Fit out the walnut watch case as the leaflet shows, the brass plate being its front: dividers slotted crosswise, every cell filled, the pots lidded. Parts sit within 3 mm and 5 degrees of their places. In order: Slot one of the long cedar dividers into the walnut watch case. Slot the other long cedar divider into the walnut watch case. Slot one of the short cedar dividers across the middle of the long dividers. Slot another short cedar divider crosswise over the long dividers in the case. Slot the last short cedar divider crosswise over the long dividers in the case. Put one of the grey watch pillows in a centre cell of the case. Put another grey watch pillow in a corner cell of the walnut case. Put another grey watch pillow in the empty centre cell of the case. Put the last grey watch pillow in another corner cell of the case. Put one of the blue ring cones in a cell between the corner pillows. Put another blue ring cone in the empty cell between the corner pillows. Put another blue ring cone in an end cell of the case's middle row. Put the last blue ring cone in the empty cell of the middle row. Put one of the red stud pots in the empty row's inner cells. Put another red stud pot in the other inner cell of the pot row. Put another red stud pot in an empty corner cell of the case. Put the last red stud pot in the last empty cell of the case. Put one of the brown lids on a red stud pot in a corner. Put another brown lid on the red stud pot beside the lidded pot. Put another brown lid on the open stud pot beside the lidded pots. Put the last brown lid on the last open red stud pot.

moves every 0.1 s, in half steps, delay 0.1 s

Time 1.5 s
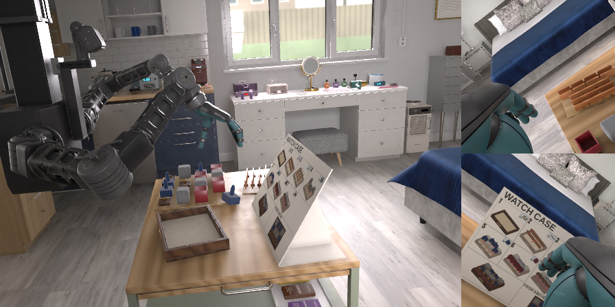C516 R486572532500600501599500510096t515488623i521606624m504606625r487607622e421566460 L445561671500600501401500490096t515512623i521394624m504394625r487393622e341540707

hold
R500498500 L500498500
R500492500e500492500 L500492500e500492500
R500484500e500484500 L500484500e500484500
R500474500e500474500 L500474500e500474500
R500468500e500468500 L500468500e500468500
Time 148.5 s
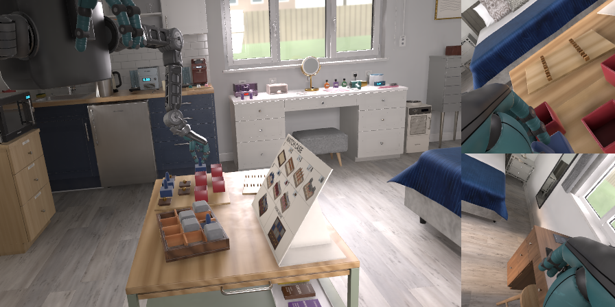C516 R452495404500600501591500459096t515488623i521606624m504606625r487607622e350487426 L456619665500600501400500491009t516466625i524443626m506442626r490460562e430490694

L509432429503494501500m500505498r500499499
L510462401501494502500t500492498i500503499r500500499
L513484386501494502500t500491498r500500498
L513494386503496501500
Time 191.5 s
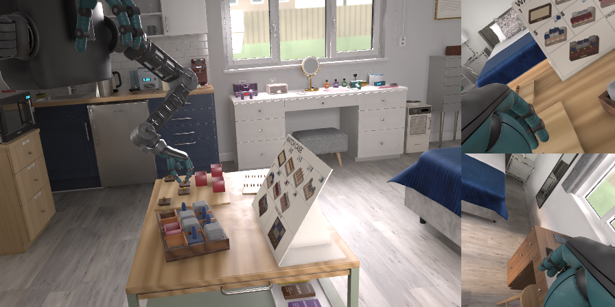C516 R452495404500600501591500459096t515488623i521606624m504606625r487607622e350487426 L446618595512599502403512481013t515467624i524439625m507439625r490460566e444532664

L508502619500506500500
L508502619
L508502616500504500500
L508502616500506500500
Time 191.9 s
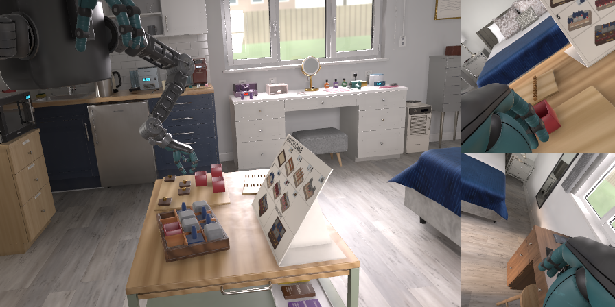C516 R452495404500600501591500459096t515488623i521606624m504606625r487607622e349487426 L448618619512599502402512485013t515467624i524439625m507439625r490460566e440517680

L507504614500506500500
L504512596501504502500
L503528560500504500500
L503530526
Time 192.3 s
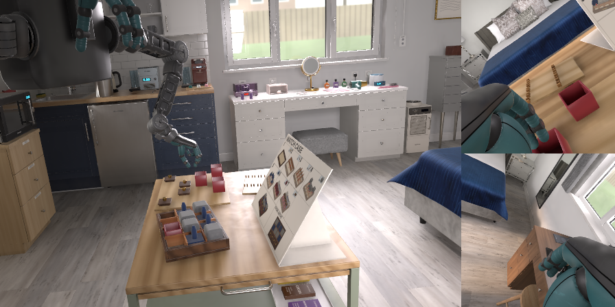C516 R452495404500600501591500459096t515488623i521606624m504606625r487607622e349487426 L450619642512599502401512489013t515467624i524439625m507439625r490460566e434503690

L500518509
L501504502
hold
hold
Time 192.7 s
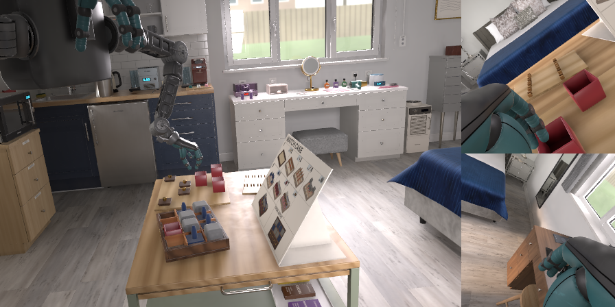C516 R452495404500600501591500459096t515488623i521606624m504606625r487607622e349487426 L450623645512599501401512490013t515467624i524439625m507439625r490460566e434504690

hold
L500500500
L504506495
L509516488500502500500
L512526484
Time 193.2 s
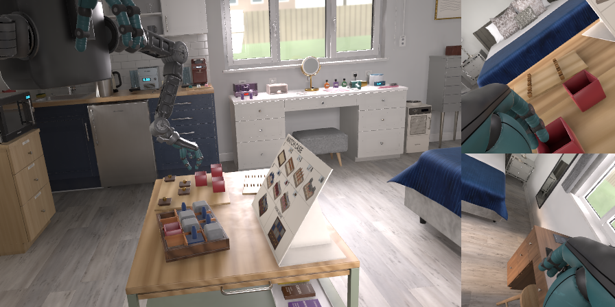C516 R452495404500600501591500459096t515488623i521606624m504606625r487607622e349487426 L450623645512599501401513490013t515467624i524439625m507439625r490460566e434504689

L508530489
L502532495e512524484
L499530498e512522484
L502522499
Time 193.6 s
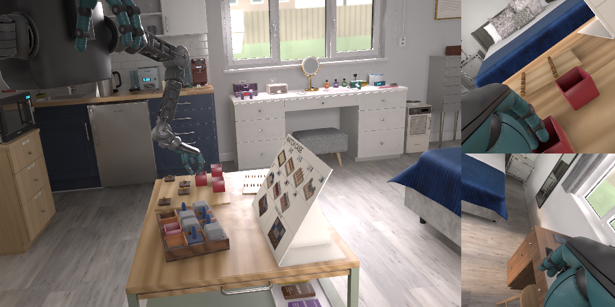C516 R452495404500600501591500459096t515488623i521606624m504606625r487607622e349487426 L452629643512599501401512491013t515467624i524439625m507439625r490460566e436509686

L500512500
hold
hold
hold
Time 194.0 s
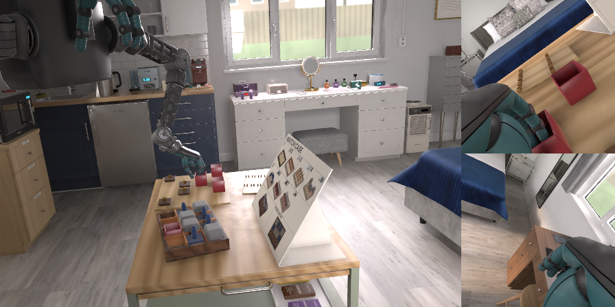C516 R452495404500600501591500459096t515488623i521606624m504606625r487607622e349487426 L452632643512599501401512491013t515467624i524439625m507439625r490460566e437512685

Lt500495500i500505500m500504500
hold
Li500505500m500504500
Lt500496500i500505500m500505500
Lt500496500i500505500
